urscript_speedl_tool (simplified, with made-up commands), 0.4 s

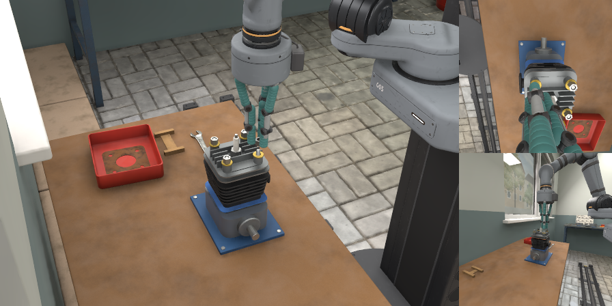R 53 634 880, 1 100 1, -42 1 -91, 12. Base. Camera 852, 0 61 80, 100 0 0

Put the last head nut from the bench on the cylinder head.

speedl(in_tool([-0.002, 0.000, 0.042, 0.00, 0.00, -0.02]), a=5)
rq_move(255)
set_base([0.000, 0.000, 0.000])
